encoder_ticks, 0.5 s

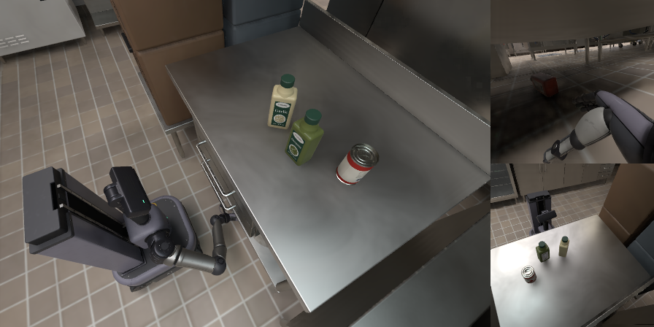R joints 61 42 79 108 -10 72 -10, 543 -61 67, 65 49 -58, 62 -78 3, 81, tips 12 -11 103, 18 89 104, 4 90 105, -10 90 102. Torso joints 14. Camera 296 -507 1495, 27 45 -85, 87 -49 2
2745,2529,2941,3278,1933,2865,1937,81,12,-11,103,18,89,104,4,90,105,-10,90,102,14

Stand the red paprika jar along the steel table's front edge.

2720,2398,3011,2920,1886,2750,2088,81,12,-10,103,18,89,104,4,89,105,-10,90,102,13
